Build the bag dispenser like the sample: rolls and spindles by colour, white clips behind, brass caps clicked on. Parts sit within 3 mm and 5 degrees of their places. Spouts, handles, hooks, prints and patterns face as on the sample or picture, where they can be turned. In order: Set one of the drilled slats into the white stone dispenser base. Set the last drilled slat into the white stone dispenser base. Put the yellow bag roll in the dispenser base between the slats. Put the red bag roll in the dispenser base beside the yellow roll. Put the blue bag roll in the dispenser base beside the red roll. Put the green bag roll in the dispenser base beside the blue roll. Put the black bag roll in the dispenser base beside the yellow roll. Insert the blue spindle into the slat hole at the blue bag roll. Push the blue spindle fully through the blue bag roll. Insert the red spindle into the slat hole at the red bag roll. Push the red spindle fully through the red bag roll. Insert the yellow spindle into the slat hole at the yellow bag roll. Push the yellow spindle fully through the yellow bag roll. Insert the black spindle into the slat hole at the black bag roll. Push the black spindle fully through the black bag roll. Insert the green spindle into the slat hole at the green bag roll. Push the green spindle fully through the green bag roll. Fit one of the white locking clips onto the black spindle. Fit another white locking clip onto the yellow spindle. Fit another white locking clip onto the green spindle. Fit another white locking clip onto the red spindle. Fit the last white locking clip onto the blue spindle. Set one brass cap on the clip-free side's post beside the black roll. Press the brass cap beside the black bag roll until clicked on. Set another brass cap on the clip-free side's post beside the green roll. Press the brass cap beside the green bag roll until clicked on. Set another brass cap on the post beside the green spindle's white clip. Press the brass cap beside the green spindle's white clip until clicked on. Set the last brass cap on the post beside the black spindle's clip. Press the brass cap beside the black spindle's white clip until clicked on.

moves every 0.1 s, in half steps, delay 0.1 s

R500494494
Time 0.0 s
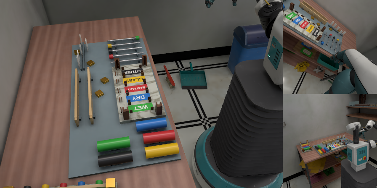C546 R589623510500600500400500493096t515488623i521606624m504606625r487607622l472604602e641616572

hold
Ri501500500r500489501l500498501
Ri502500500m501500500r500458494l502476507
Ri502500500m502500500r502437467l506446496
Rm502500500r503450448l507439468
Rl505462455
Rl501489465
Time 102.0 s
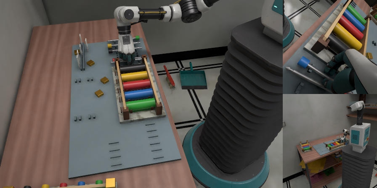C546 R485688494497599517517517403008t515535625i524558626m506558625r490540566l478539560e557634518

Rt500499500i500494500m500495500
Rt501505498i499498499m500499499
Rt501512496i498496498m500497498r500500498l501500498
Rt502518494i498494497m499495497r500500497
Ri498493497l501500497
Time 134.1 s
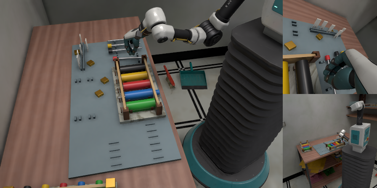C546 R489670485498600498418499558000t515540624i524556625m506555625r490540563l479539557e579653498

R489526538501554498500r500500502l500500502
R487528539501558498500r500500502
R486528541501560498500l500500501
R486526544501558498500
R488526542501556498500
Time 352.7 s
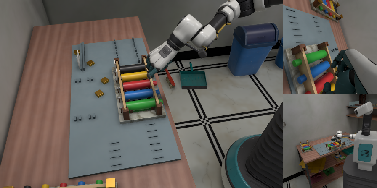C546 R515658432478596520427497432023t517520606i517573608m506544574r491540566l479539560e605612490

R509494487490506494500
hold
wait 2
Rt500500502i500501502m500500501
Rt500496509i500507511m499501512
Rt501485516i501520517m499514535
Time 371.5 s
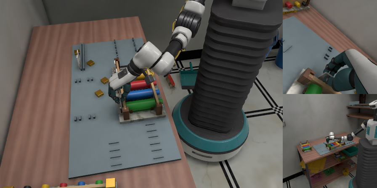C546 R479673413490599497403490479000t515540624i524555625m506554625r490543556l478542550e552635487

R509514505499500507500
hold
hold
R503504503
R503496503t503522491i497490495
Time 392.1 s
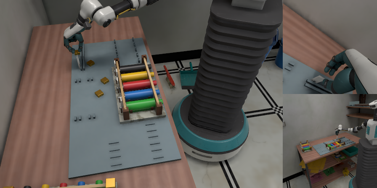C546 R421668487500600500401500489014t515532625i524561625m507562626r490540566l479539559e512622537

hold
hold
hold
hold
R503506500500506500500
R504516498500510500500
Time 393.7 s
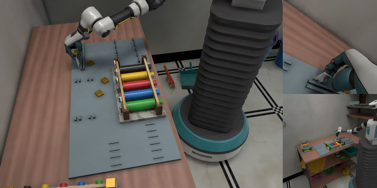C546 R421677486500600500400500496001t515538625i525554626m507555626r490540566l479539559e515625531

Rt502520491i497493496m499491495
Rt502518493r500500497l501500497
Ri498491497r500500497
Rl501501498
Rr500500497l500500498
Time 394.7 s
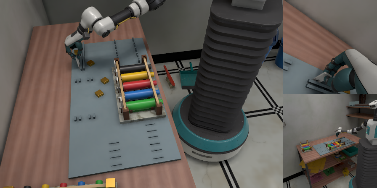C546 R421677486500600500400500496000t515540624i524554625m506554625r490541558l479540552e515625531

Rt500499500i500499500m500499500r500499501l500500501
Rt500498500i500502500m500502500
Rt500496500i500504500m500504500
Rt500495500i500507500m500507500r500500502l500500502
Rr500500503
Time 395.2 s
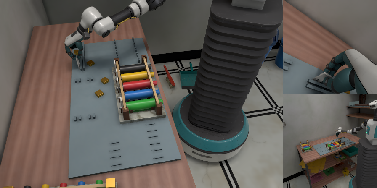C546 R421677486500600500400500496011t515534624i524560625m507560625r490540560l478540554e515625531

Rm500503500r500500503
Rr500499503l500500502
Rr500500502
Ri499500500r500500502l500500502
Rr500500502l500500502
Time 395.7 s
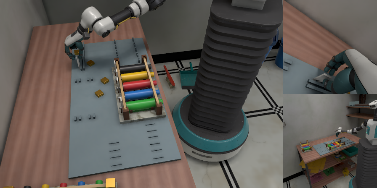C546 R421677486500600500400500496015t515532624i524562626m507562625r490540563l478540557e515625531

hold
Rr500501502l501499502
hold
hold
R504496498
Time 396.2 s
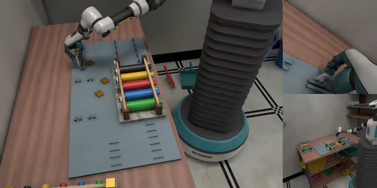C546 R421677486500600500400500496015t515532624i523562626m507562625r491540566l479539559e515625531

R504494495t500505500i500495500m500495500
R504494495i500494500
R504492498t500505500i500494500m500494500
R503494500t500505500i500494500m500494500
R502496501t500505500i500494500m500494500
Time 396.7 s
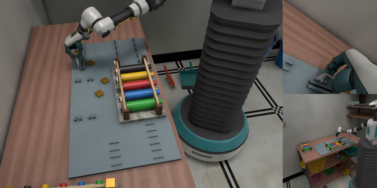C546 R421676486500600500400500496003t515537625i524555626m507555626r491540566l479539559e515625530

Rt500503499i500497499m499498499
R504500501t501510496i499495497m499496497r499500498l500500499
Rt502518492i498493496m499494495r500500497l500500497
Rt502519492i498492496m499492495r500500497
R504496501i498491497r500500497l501501497
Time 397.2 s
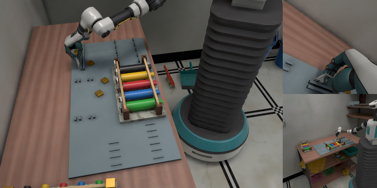C546 R421677486500600500400500496000t515540624i524554625m506554625r490540563l479539557e515625530

Rm499491496r500500497
Ri498490496r500500497l501501498
R504486501r500500497l500500498
R507466498
R517448486r500501497l500500498
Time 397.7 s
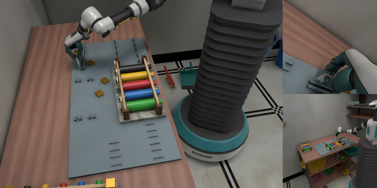C546 R421675485500600500400500496000t515539624i524553625m506554625r491540559l479540554e515625531

R537444466500498500500
R558456442500496500500
R572470425500494503500t503518493r499501499l500501499
R579480417500494503500
R580484416499494502500
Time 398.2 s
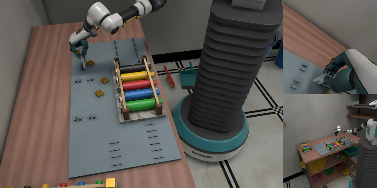C546 R434666471498600500400498493000t515539624i525553625m506554625r490542557l479541552e518629529

R580484416500494500500r500501499l500501499
R580486419500494500500
R580484416499494502500
R580484419500494503500
R580484416500494503500
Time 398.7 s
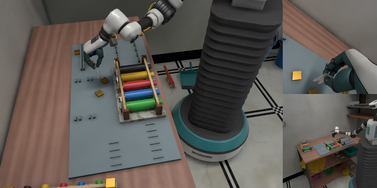C546 R456662448496600499401496487000t515539624i525553625m506554625r490542556l478542551e529637514

R582484417499494502500
R579486420499494502500
R573486428500494503500
R561488439
R546488453500498500500
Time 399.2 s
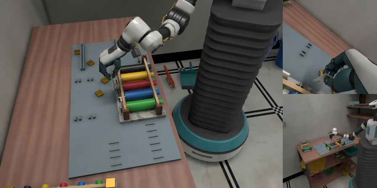C546 R472660430495600499402495483000t515539624i525553625m506554625r490542556l478542551e543638497

R530492471
hold
R506498500
hold
hold
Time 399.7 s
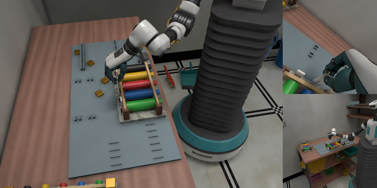C546 R475659426495600499402495483000t515539624i524553625m506554625r490543556l478542551e546638494

hold
Ri497490496m500492496r500501500
hold
R502498501
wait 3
R510498501500504503500t504521492i496488495m499491496
R514504502502508504500t504523490i496487494m499490495
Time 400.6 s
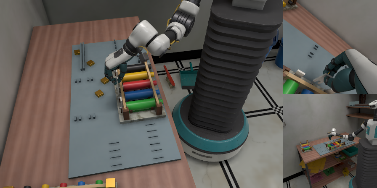C546 R475659426495600499402495483000t515539624i524553625m506554625r490543556l478542551e546638494

R514516502
R507524504t504523490
R503528503502500501500
R502526501
R503518500
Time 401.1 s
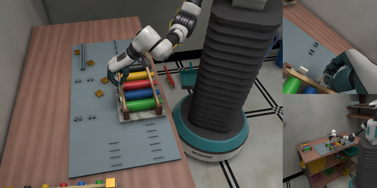C546 R477666426493600501401493486000t515539624i523553625m506554625r490543556l478542551e548640494

R504510501
R503506503
R503506503
R503508503
R503510503
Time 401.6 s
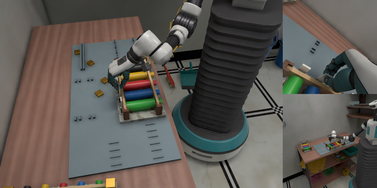C546 R477668426493600500401493486000t515539624i523553625m506554625r490543556l478542551e549640495

R503510503
hold
hold
R503514503
R504516501
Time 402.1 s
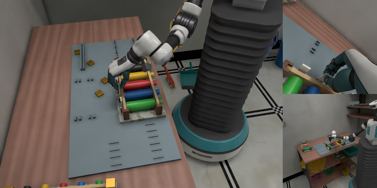C546 R477668426492600500401492486000t515539624i523553625m506554625r490543556l478542551e549640495

R506516502
hold
hold
hold
R502518504502500494500
R499520504503500490500
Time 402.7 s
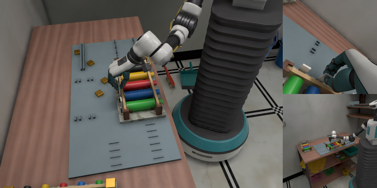C546 R477668426492600500401492486000t515540624i523553625m506554625r490543556l478542551e549640495

R497522503503500487500
R499520502502500489500
R500522500503500490500
R502522501503500490500
hold
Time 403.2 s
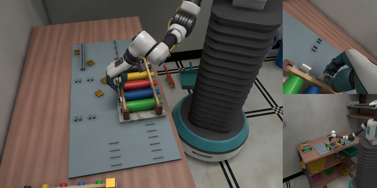C546 R476671426501600501401501486000t515539624i523553625m506554625r490543556l478542551e546637493

R503516503502500494500
R505514504
hold
hold
R506516502
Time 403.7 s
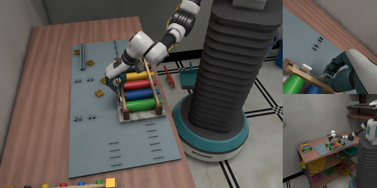C546 R475671426503600502401503486000t515539624i523553625m506554625r490543556l478542551e545637493

R506520502
hold
hold
hold
R510518503500498506500
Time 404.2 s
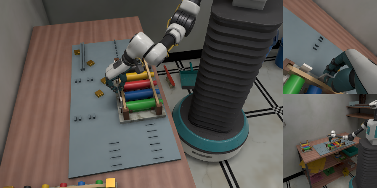C546 R475672426503600502401503486000t515539624i523553625m506554625r490543556l478542551e546637493

R513522506499498510500
R516524506500500513500
R513522506498500511500
R513520503499500507500
hold
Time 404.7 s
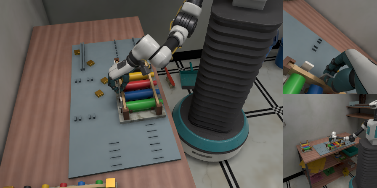C546 R477673427493600500401493486000t515540624i523553625m506554625r490543556l478542551e549641496

R506520502
hold
hold
R503506500
R501496498
R501494498
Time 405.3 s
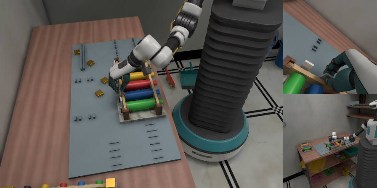C546 R477673427493600500401493486000t515540624i523553625m506554625r490543556l478542551e549641495

Rt503517493i498490496m499492496
Rt501506498i499497499m500497499
Rt500499500i500501500m500501500
Rt500497500i500503500m500503500
Rt500496500i500505500m500505500
